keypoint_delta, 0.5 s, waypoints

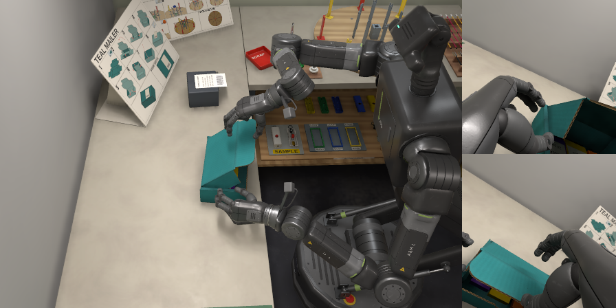R 57 956 923, -18 98 -6, -98 -17 6, 60, tips 15 9 124, 24 84 125, 6 84 126, -10 40 66, -21 39 59. L 20 1073 796, -46 34 82, 89 19 41, 40, tips 15 -19 124, 24 -74 125, 6 -74 125, -10 -40 66, -21 -39 60. Base. Camera 1922, 2 75 66, 100 -2 0

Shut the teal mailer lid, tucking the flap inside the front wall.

R496514502498497498512503498t500504500i500498500m500498499r500500500l500500500 L499515517504502502496500498t500500500i500500500r500500500l500500499 B500500500
